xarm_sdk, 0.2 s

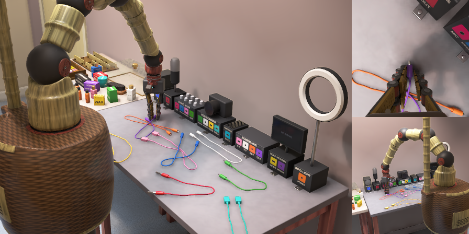R 618 282 820, 0 0 -100, 66 -75 0, 16. Base. Camera -467 -1245 1697, 56 71 -43, 78 -62 0
arm.set_servo_cartesian([617.5, 282.1, 819.6, -180.0, 0.0, 41.5])
arm.set_gripper_position(102)
base.move(0.0, 0.0, 0.0)

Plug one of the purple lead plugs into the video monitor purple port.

arm.set_servo_cartesian([617.2, 282.1, 817.5, -180.0, 0.1, 41.5])
arm.set_gripper_position(58)
base.move(0.1, -0.1, 0.0)
